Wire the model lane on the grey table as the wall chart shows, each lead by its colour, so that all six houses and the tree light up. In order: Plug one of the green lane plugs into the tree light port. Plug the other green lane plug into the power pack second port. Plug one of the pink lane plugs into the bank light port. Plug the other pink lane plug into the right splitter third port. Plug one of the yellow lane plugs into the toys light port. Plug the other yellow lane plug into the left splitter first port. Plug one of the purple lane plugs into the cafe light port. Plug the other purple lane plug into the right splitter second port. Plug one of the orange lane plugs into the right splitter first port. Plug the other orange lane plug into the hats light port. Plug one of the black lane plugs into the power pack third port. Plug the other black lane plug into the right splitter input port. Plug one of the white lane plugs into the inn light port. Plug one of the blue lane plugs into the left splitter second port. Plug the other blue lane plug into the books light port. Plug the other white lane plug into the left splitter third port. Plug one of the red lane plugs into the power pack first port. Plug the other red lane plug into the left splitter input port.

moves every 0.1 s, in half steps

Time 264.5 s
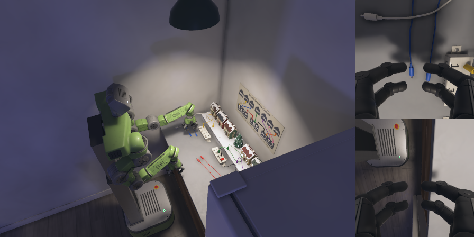C546 R467872476500600500593500536020t519482631i518518631m482519631r482481631e403828436 L498868579501600502594499533025t519521631i518480631m482479631r482521631e426815553

L484548489490480499500
L495526499
hold
hold
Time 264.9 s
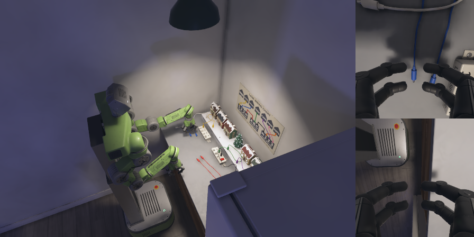C546 R467872476500600500593500536020t519482631i518518631m482519631r482481631e404828436 L497873578500600500592500538025t519521631i518480631m482479631r482521631e424819553

hold
hold
hold
L500514500t500499500i500501500m500501500r500499500
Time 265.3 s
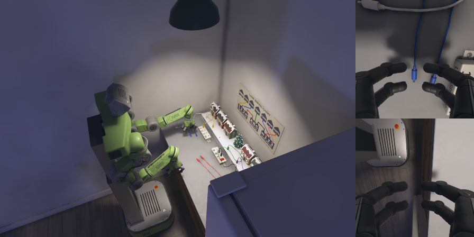C546 R467872476500600500593500536020t519482631i518518631m482519631r482481631e403828436 L497873578501600500592499538025t519521631i518480631m482479631r482521631e424819553

L500530500t500496498i500507497m500507497r500493497
L498538501501502502500t500498500i500502500m500502500r500498500
L498538501t500498498i500504498m500504498r500496498
L499532498t500492496i500512494m500512494r500488494
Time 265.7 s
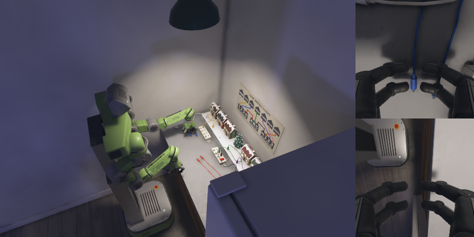C546 R467872476500600500593500536020t519482631i518518631m482519631r482481631e403828436 L497881578499600500593501537017t519517629i518484629m482484629r482516629e424822553

L497524499t499500500i500502500m500501500r500498500
L497514499t500496499i500506498m500506498r500493498
L497510499t500503503i500493504m500493505r500507504
Lm500493505r500506504
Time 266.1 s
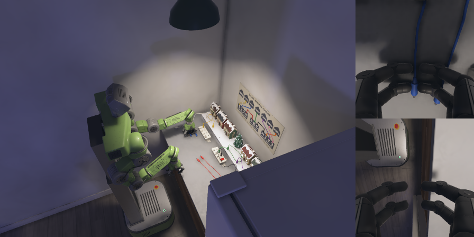C546 R467872475500600500593500536020t519482631i518518631m482519631r482481631e403828436 L497884578500600500593500537011t518515629i518487629m482486629r482514629e424823553

Lt500503502m500492505r500507504
Lm500497501r500503501
hold
hold
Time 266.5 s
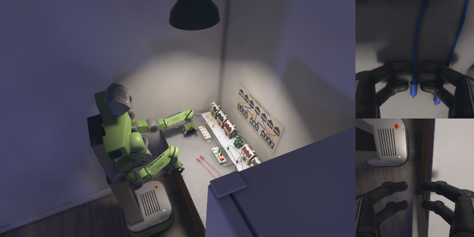C546 R467872476500600500593500536020t519482631i518518631m482519631r482481631e403828436 L497884578500600500593500537018t518517631i518483630m482482631r482518631e424824553

hold
Lt500494500i500505500m500505500r500495500
hold
Lt500495500i500505500m500505500r500495500
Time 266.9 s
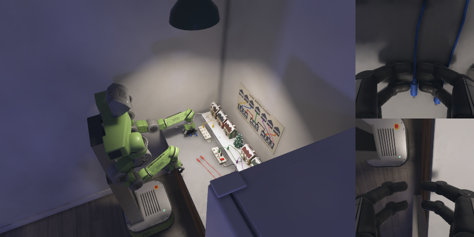C546 R467872476500600500593500536020t519482631i518518631m482519631r482481631e403828436 L497884578500600500593500537008t518512631i518487631m482486631r482514631e424824553

Lt500497500i500505500m500505500r500495500
Lt500497500i500505500m500501500r500498500
Lt500497500i500505500r500500499
Lt500496500i500505500r500500499
